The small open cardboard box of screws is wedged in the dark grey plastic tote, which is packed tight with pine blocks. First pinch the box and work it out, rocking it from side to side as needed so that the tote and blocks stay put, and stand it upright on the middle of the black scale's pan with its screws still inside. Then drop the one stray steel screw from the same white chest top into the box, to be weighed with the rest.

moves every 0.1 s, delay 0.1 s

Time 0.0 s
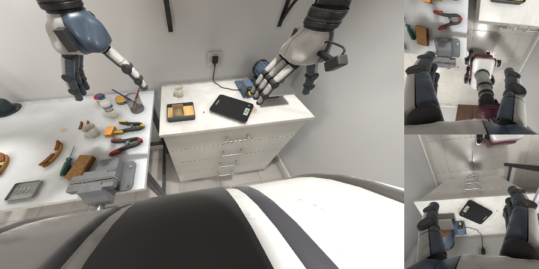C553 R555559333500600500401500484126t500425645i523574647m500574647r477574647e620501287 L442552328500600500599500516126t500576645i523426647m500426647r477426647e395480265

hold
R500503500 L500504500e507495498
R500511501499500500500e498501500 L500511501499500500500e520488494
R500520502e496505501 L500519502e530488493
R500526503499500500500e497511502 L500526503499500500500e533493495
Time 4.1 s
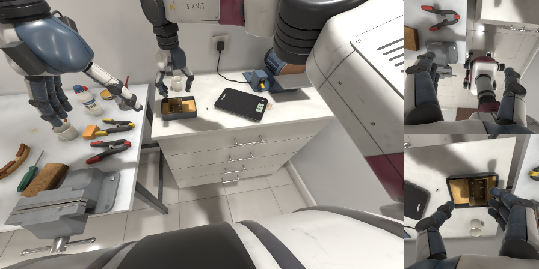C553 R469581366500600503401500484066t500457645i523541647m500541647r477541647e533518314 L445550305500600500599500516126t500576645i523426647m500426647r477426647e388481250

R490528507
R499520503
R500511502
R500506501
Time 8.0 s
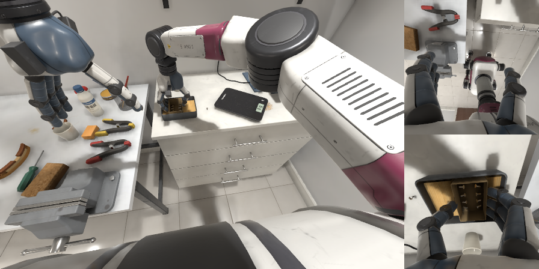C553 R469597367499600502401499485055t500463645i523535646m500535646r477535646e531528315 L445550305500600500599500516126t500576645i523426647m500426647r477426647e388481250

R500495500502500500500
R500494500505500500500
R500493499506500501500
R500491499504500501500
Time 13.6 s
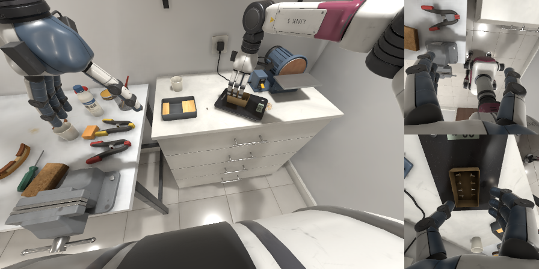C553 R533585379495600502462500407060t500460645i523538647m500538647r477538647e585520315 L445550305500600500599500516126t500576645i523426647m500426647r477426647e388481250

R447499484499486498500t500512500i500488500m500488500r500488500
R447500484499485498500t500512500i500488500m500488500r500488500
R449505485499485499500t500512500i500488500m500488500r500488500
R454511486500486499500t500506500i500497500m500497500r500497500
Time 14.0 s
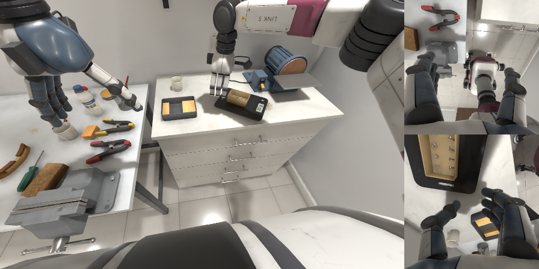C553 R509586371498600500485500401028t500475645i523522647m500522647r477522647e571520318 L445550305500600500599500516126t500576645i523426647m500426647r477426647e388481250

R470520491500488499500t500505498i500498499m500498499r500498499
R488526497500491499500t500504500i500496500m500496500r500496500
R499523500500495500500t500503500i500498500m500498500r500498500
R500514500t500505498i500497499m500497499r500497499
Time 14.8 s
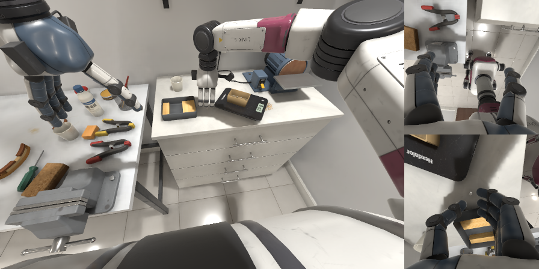C553 R503596370499600500497500400016t500483644i523517646m500517646r477516646e564525320 L445550305500600500599500516126t500576645i523426647m500426647r477426647e388481250

Rt500502500i500499500m500499500r500498500
Rt500498501i500501500r500500501
hold
Rr500501500
hold
R502504500m500501500
R504511501
R504517501
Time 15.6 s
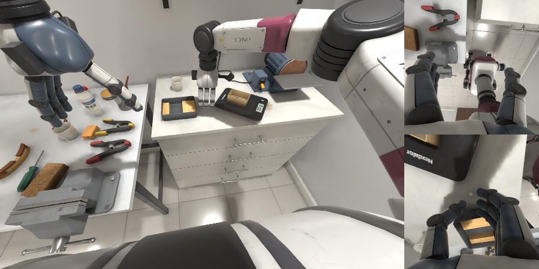C553 R504598370499600500497500400018t500482645i523517646m500517646r477517646e565526320 L445550305500600500599500516126t500576645i523426647m500426647r477426647e388481250

R503518501
R501515500
R500510500
R500506500
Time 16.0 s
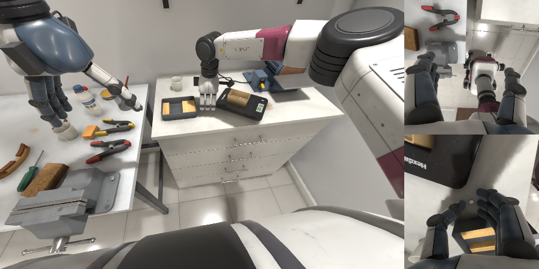C553 R505604370499600500497500400018t500482645i523517646m500517646r477517646e565529321 L445550305500600500599500516126t500576645i523426647m500426647r477426647e388481250

R500503500
hold
hold
hold
hold
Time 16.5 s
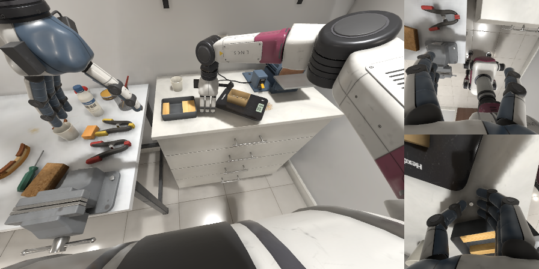C553 R505605370499600500497500400018t500482645i523517646m500517646r477517646e565529321 L445550305500600500599500516126t500576645i523426647m500426647r477426647e388481250

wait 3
Rt500504500i500496500m500497500r500496500
Rm500496500r500495500
Rt500505500i500496500m500496500r500495500
Rt500505500i500496500m500496500r500495500
Rt500504500i500496500m500496500r500495500
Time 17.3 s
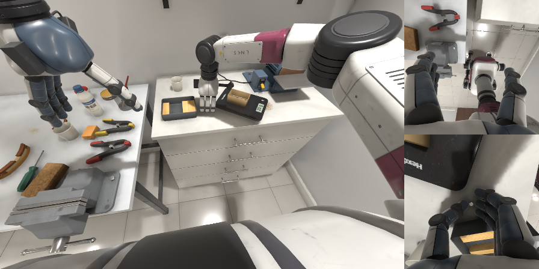C553 R505605370499600500497500400009t500486645i523513646m500513646r477512647e565529321 L445550305500600500599500516126t500576645i523426647m500426647r477426647e388481250

Rt500505500i500496500m500496500r500495500
Rt500505500i500495500m500495500r500495500
Rt500499500m500501500r500495500
Ri500495500
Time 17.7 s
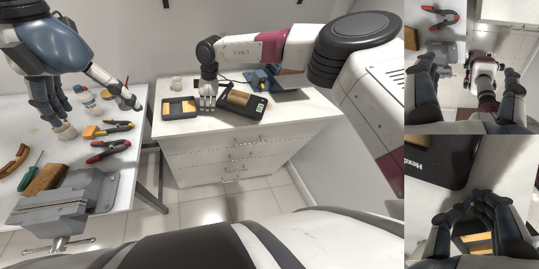C553 R505605370499600500497500400004t500489645i523508646m500512647r477506647e565529321 L445550305500600500599500516126t500576645i523426647m500426647r477426647e388481250

Rt500503499i500500499m500497499r500499500
Rt500507498i500499499m500495499r500499499
Rm500495499
Rm500495498
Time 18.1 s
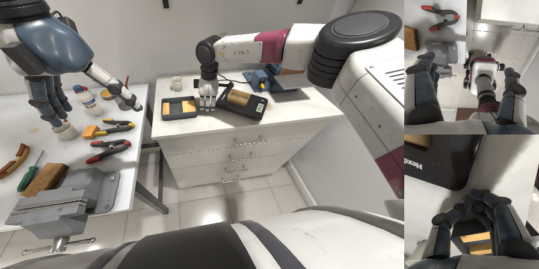C553 R505605370499600500497500400001t500492644i523506646m500511647r477504646e565529321 L445550305500600500599500516126t500576645i523426647m500426647r477426647e388481250

Rm500494498
R500499500t500503499m500496499r500499500
R500496500
R500491500t500503499
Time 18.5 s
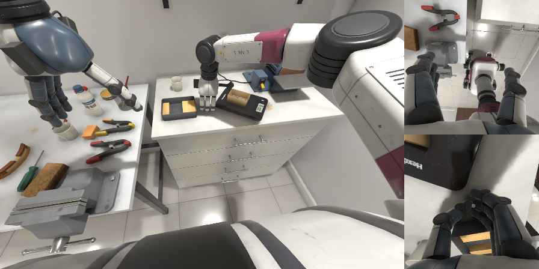C553 R505604370499600500497500400000t500493644i523506646m500510647r477503646e565529320 L445550305500600500599500516126t500576645i523426647m500426647r477426647e388481250

R500484500i500499500
R500477500t500503499m500495498
R500477500
R499482500
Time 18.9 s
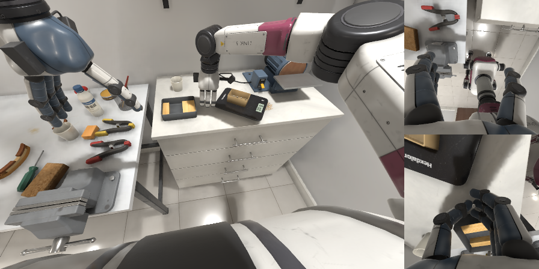C553 R505596370499600501496501400000t500493644i523505646m500510647r477503646e566525320 L445549305500600500599500516126t500576645i523426647m500426647r477426647e388481250

R499491500
hold
hold
R504492502
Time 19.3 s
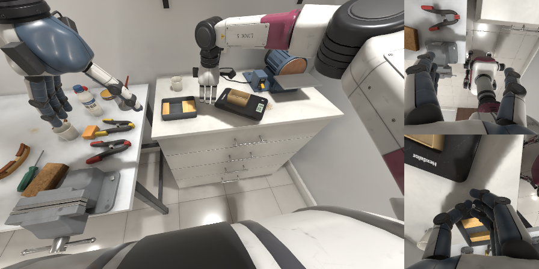C553 R504593370499600500497500400000t500493644i523505646m500510647r477503646e565524320 L445550305500600500599500516126t500576645i523426647m500426647r477426647e388481250

R509484503
R520482506
R530485509
R541491513499500499500
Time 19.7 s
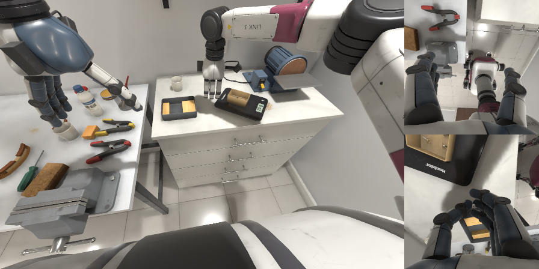C553 R512587373499600501497501400000t500493644i523505646m500510647r477503646e571521319 L445550305500600500599500516126t500576645i523426647m500426647r477426647e388481250

R548497515
R551500515
R549501515
R541504513
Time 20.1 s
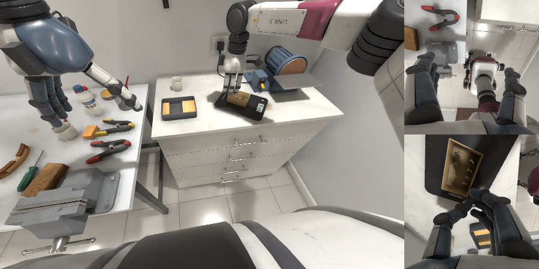C553 R533586379500600500497500400000t500493644i523505646m500510647r477503646e581521317 L445550305500600500599500516126t500576645i523426647m500426647r477426647e388481250

R530509509
R516513505500501499500
R506513502
R500508500
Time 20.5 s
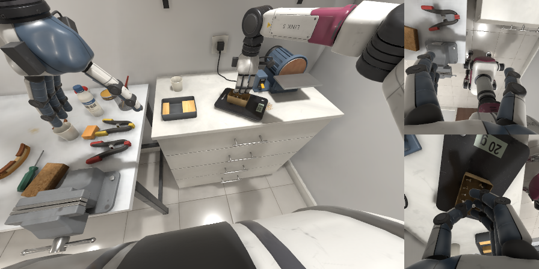C553 R541591382501600499496499400000t500493644i523505646m500510647r477503646e585524316 L445550305500600500599500516126t500576645i523426647m500426647r477426647e388481250

hold
R500500500
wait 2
Rt500502499m500497499
Rt500499500m500499500
Rt500498500i500502500m500502500r500502500
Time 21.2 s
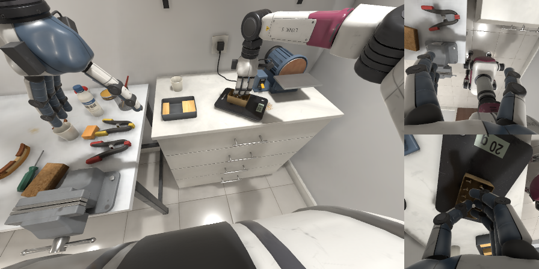C553 R541591382501600500496500400000t500493644i523505646m500511647r477503646e585524316 L445550305500600500599500516126t500576645i523426647m500426647r477426647e388481250

Rt500497500i500503500m500503500r500503500
Rt500496500i500505500m500504500r500505500
Rt500493500i500507500m500506499r500510500
Rt500493501i500507501m500503500r500509501
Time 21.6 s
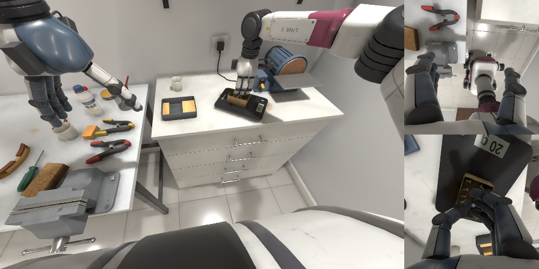C553 R541591382501600500496500400006t500490644i523509645m500514647r477506646e585524316 L445550305500600500599500516126t500576645i523426647m500426647r477426647e388481250

Rm500501500r500507501
Ri500503501
Rt500498500
R500496500t500491500i500508500m500507499r500508500
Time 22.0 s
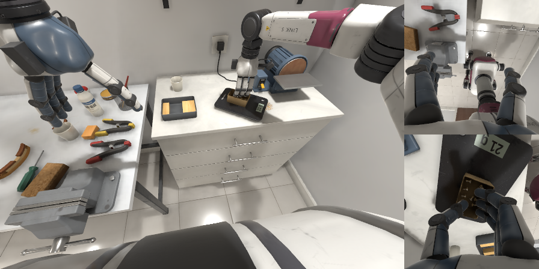C553 R541591382501600500496500400015t500483645i523515647m500516647r477515647e585524316 L445550305500600500599500516126t500576645i523426647m500426647r477426647e388481250

R500488500t500484500i500516500m500515500r500516500
R500478498
R499469495
R499466491
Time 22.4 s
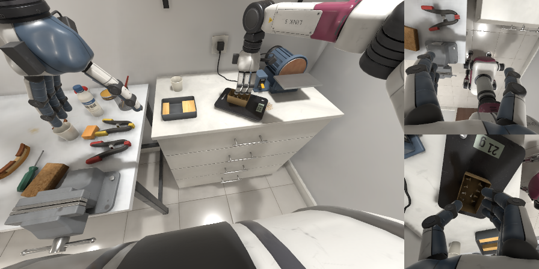C553 R541583381501600500496500400042t500470645i523529647m500529647r477529647e585520315 L445549305500600500599500516126t500576645i523426647m500426647r477426647e388481250

R497466487
R497471485
R498477487
R499485491
